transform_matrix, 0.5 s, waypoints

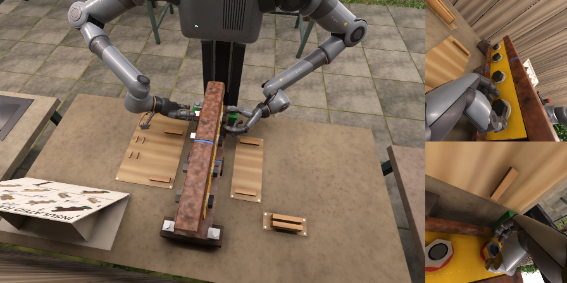R 328 -67 110, 0 100 0, -52 0 -85, 48, tips 16 14 124, 26 79 125, 6 78 125, -13 41 62. L 332 68 116, -1 -100 0, -94 1 33, 48, tips 17 -14 123, 26 -78 125, 6 -79 124, -13 -41 62. Base. Camera 840 88 795, -51 -8 -86, -15 99 0
right matrix: 0.852 -0.523 0.001 0.328 -0.003 -0.002 1.000 -0.067 -0.523 -0.852 -0.003 0.110; gripper: 0.048; thumb: 0.016 0.014 0.124; index: 0.026 0.079 0.125; middle: 0.006 0.078 0.125; ring: -0.013 0.041 0.062
left matrix: 0.333 -0.943 -0.007 0.332 -0.004 0.006 -1.000 0.068 0.943 0.333 -0.001 0.116; gripper: 0.048; thumb: 0.017 -0.014 0.123; index: 0.026 -0.078 0.125; middle: 0.006 -0.079 0.124; ring: -0.013 -0.041 0.062
base: 0.000 0.000 0.000

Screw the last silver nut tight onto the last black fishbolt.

right matrix: 0.879 0.476 0.005 0.330 -0.002 -0.007 1.000 -0.069 0.476 -0.879 -0.005 0.112; gripper: 0.046; thumb: 0.016 0.015 0.124; index: 0.026 0.078 0.125; middle: 0.006 0.077 0.125; ring: -0.013 0.040 0.067
left matrix: 0.891 -0.454 -0.005 0.333 -0.008 -0.004 -1.000 0.069 0.454 0.891 -0.007 0.114; gripper: 0.046; thumb: 0.017 -0.015 0.123; index: 0.027 -0.078 0.125; middle: 0.006 -0.078 0.124; ring: -0.013 -0.040 0.066
